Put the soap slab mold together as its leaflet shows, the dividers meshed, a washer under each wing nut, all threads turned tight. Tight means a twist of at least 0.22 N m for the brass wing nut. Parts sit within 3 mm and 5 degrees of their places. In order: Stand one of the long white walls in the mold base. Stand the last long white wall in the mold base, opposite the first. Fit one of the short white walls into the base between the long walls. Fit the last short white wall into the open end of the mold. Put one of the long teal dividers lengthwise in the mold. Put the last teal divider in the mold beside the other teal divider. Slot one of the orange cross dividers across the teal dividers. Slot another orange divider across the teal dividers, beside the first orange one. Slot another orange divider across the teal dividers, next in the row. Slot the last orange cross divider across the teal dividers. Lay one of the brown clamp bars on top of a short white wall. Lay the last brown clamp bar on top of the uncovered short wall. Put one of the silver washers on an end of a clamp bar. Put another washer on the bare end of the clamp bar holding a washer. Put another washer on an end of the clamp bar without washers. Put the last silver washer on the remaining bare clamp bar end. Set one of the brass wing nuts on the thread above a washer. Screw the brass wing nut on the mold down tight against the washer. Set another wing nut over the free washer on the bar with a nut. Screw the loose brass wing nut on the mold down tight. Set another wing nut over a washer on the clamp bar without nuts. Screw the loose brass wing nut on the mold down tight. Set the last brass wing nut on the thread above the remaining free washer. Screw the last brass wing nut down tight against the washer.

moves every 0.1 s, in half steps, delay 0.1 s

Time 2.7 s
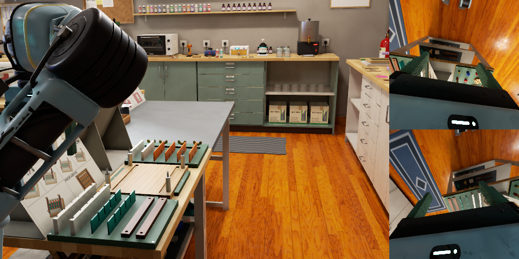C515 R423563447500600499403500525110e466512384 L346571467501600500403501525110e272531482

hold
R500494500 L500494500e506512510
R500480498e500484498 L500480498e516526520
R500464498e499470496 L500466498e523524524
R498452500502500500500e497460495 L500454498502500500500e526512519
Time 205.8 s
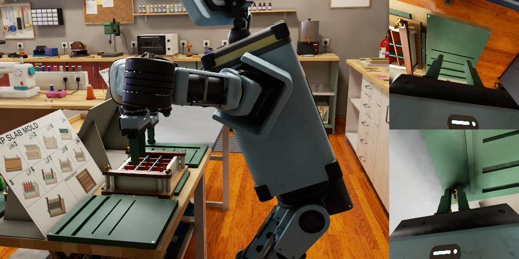C515 R446638705500600500483500402015e521563713 L457596528501600501480501402050e474531454

hold
R500498500
R500488500
R503476495
R514474470
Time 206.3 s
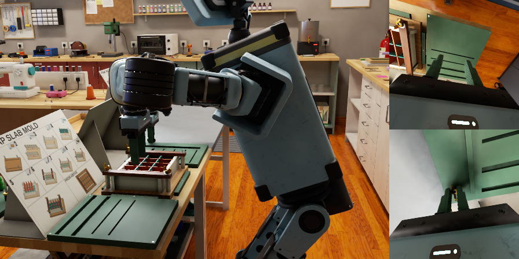C515 R447636704500600500483500401014e521563713 L457596528501600501480501402050e474531454

R522476446
R527478435500500498500
R530478431
R533480424500502498500
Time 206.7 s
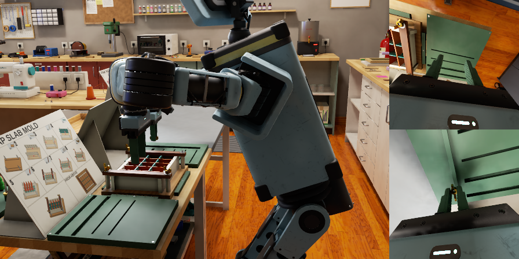C515 R451631693500600501483501401014e524561715 L457596528501600501480501402050e474531454

R535478416
R538476413
R539474409e490492498
R540476407
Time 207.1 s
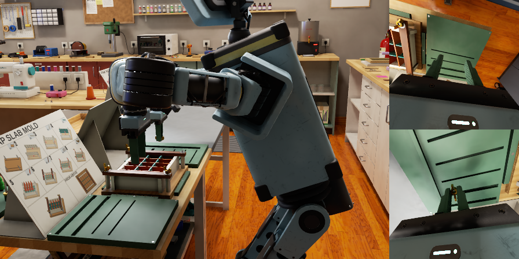C515 R460626674500600501482502402014e525561715 L457596528501600501480501402050e474531454

R540476407
R539476409
R539474409
R539474409
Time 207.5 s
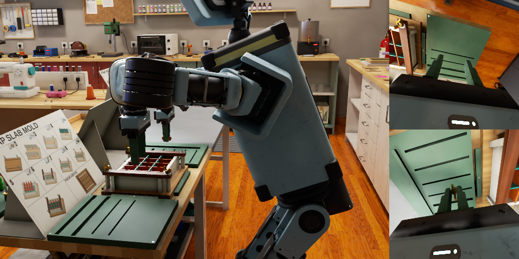C515 R468620654500600502482502402014e519560713 L457596528501600501480501402050e474531454

R536476412
R534480420e447498466
R533484426
R530492431
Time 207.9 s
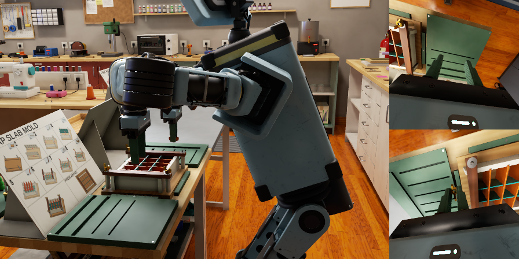C515 R476615635500600502482502402014e509561707 L457596528501600501480501402050e474531454

R526504436
R519514457
R509520480
R504514493
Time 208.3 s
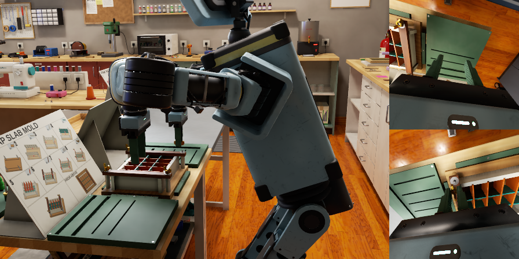C515 R481617624500600502482502402014e499563699 L457596528501600501480501402050e474531454

hold
hold
R506502500
R513504497501500502500
R511508497
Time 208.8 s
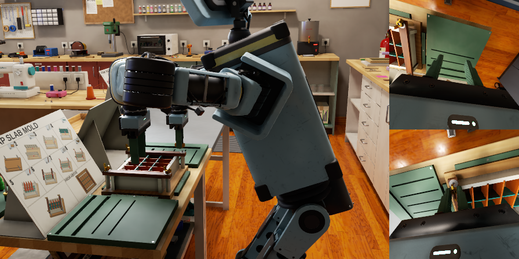C515 R482618624500600501482501402014e499565699 L457596528501600501480501402050e474531454

R507510498502500500500
R504510499
R500508500500506500500
R500504502500542500500
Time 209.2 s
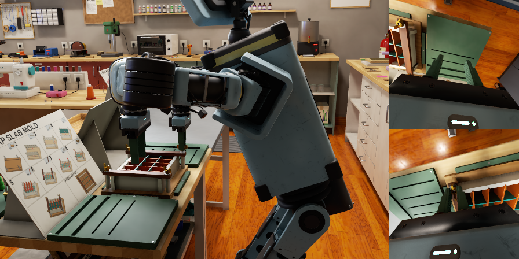C515 R484620623499600503482502402014e499566698 L457596528501600501480501402050e474531454

R498502500500582502500
R498502500501600502500
R500502500500596500500e502512499
R500502500500560500500
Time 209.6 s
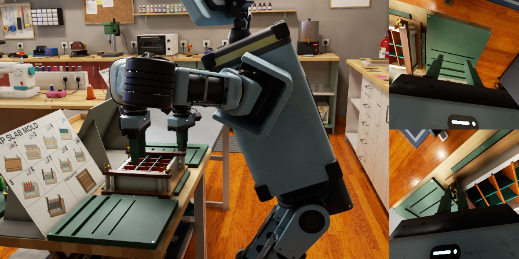C515 R484620623499600503436502423014e499569698 L457596528501600501480501402050e474531454

R498502500500522500500
hold
hold
R498502500500500500526
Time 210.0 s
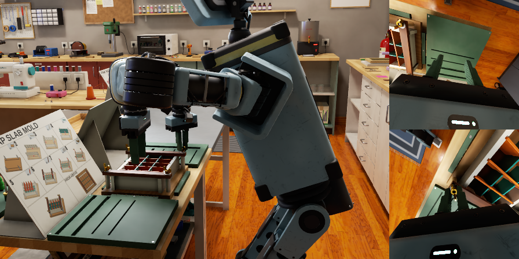C515 R484620623500600503418502443014e499570698 L457596528501600501480501402050e474531454

hold
hold
hold
hold
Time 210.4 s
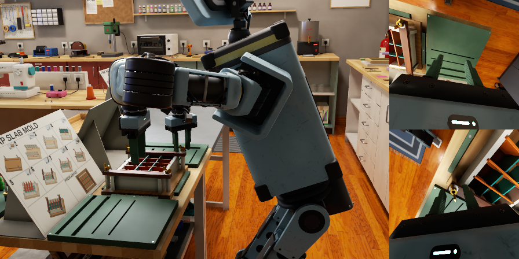C515 R484621623500600503417502444040e499570697 L457596528501600501480501402050e474531454

hold
R503498488500498500500
R508498467498494501500
R503500455496492501500
R486500457498492500500
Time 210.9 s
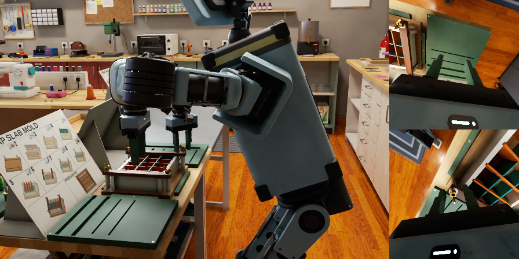C515 R484620620500600502419501442040e497570695 L457596528501600501480501402050e474531454

R468500471500494500500
R459500490500492500500
R459500508500492500500
R463500526500492502500
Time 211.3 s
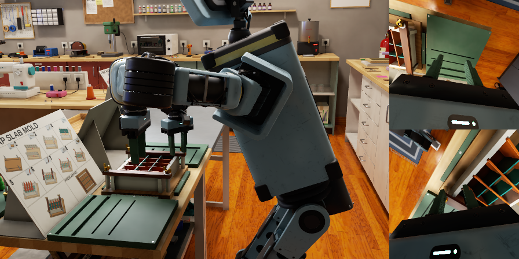C515 R479621614500600502422501437040e492571689 L457596528501600501480501402050e474531454

R474500537500492502500
R489500545500494500500
R511500540500494500500
R529500532500492500500
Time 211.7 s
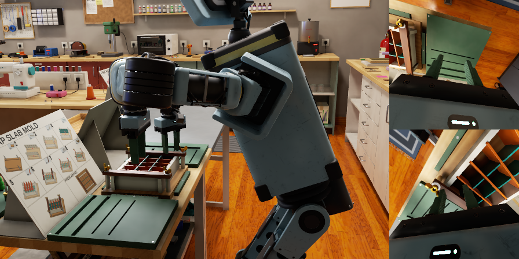C515 R474621620500600501426501433040e496569694 L457596528501600501480501402050e474531454

R539500516500492500500
R543502492500492500500
R542502471500492498500
R537500460500492498500
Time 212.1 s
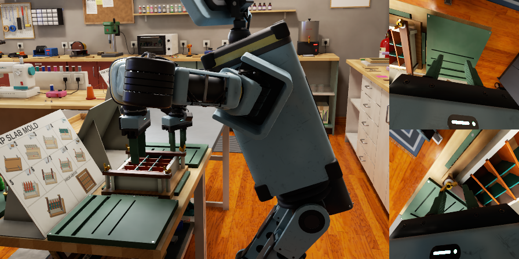C515 R481621624499600501429500429040e500569698 L457596528501600501480501402050e474531454

R521500456500494500500
R494500457500494500500
R474500465500492498500
R461500482500492500500
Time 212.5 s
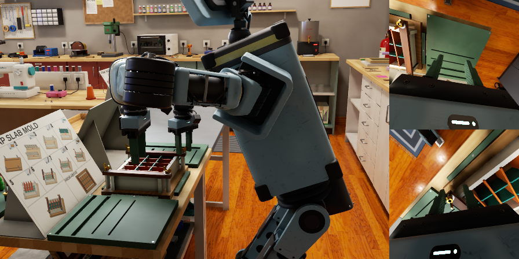C515 R485621615499600502434501425041e494571691 L457596528501600501480501402050e474531454

R456500501498494500500
R458500518498494500500e505484514
R467500533500492502500
R482500541501492502500
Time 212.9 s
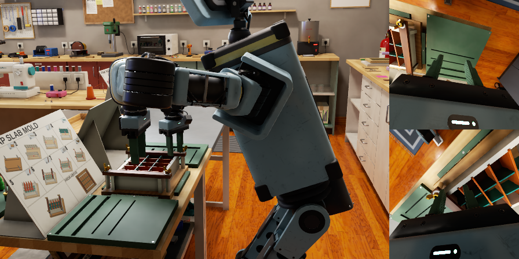C515 R477621614501600501438501422040e492570690 L457596528501600501480501402050e474531454

R504500542500492500500
R526500537500492500500
R538502522502492500500
R544502499500492500500
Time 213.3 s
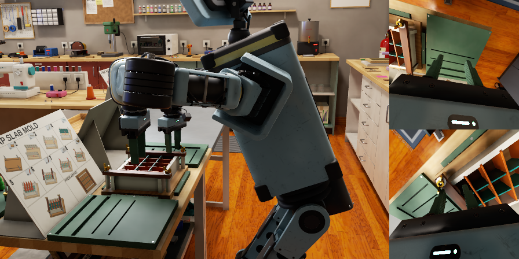C515 R477621623500600501442501418039e498568697 L457596528501600501480501402050e474531454

R544500480500494498500
R541500469500494498500
R527500459500492500500
R503500455500492500500
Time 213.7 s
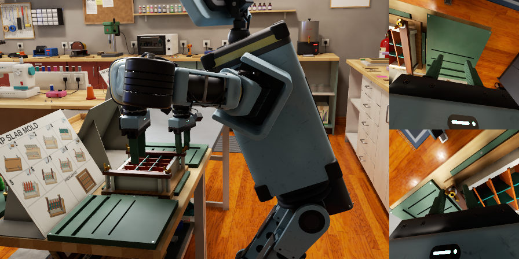C515 R486621620500600501447501415040e497569696 L457596528501600501480501402050e474531454

R481500462500494500500
R465500477498494500500
R456500493498492500500
R454500511500492500500
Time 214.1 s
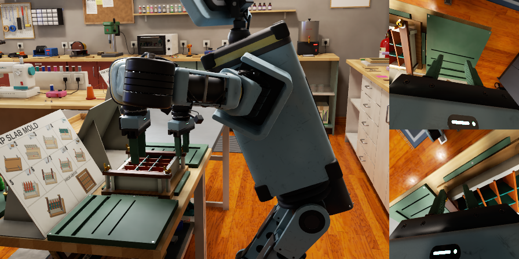C515 R483621612500600501452501412040e491571689 L457596528501600501480501402050e474531454

R463500526500492500500
R476500537500492502500
R498500543500494502500
R518500542500494500500
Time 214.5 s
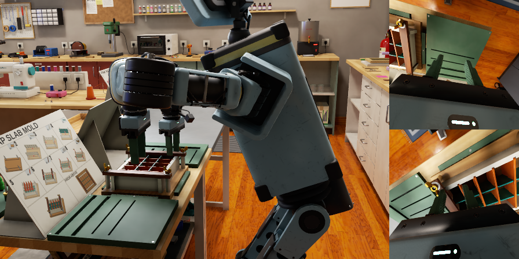C515 R475621617500600501457501410040e493569692 L457596528501600501480501402050e474531454

R534500527502492500500
R544502505502492499500
R549502487500492498500e497500495
R547500477500492500500
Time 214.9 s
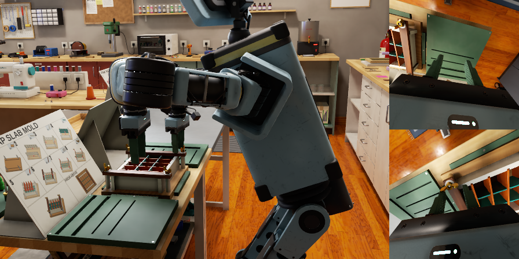C515 R481621622499600502462501408040e498568697 L457596528501600501480501402050e474531454

R533500467500492500500
R511502457500494498500
R486500457499494498500
R468500469498492500500
